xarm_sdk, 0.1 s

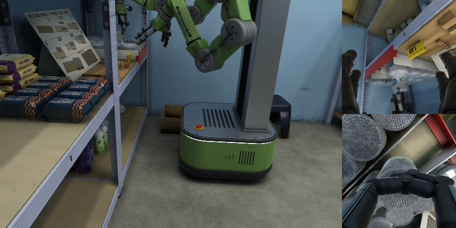R 616 -390 618, 0 0 -100, -76 65 0, 0, tips 18 27 96, 18 -3 118, -18 50 147, -18 -49 147. L 392 -85 610, 46 -43 -78, 79 59 13, 126, tips 18 74 147, 18 -74 147, -18 -74 147, -18 74 147. Base. Camera 229 1320 817, 4 -92 -39, -100 -5 3
right.set_servo_cartesian([615.7, -389.9, 618.4, -180.0, -0.1, -130.4])
right.set_gripper_position(0)
right.move_thumb(18.4, 27.2, 95.7)
right.move_index(18.4, -3.5, 118.0)
right.move_middle(-18.4, 49.6, 147.1)
right.move_ring(-18.4, -49.2, 147.2)
left.set_servo_cartesian([392.2, -84.7, 610.2, 170.2, 37.9, 120.6])
left.set_gripper_position(850)
left.move_thumb(18.4, 74.0, 146.5)
left.move_index(18.4, -74.1, 146.7)
left.move_middle(-18.4, -74.0, 146.9)
left.move_ring(-18.4, 73.5, 147.1)
base.move(0.0, 0.0, 0.0)

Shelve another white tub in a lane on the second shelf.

right.set_servo_cartesian([615.2, -390.1, 593.7, -180.0, -0.1, -130.8])
right.move_thumb(18.4, 28.8, 100.6)
right.move_index(18.4, -11.7, 110.2)
right.move_middle(-18.4, 33.7, 146.9)
right.move_ring(-18.4, -33.4, 146.9)
left.set_servo_cartesian([392.2, -84.8, 610.2, 170.1, 37.9, 120.6])
left.move_index(18.4, -73.8, 146.8)
left.move_middle(-18.4, -73.4, 146.9)
left.move_ring(-18.4, 74.4, 147.2)
base.move(-0.1, 0.0, 0.0)
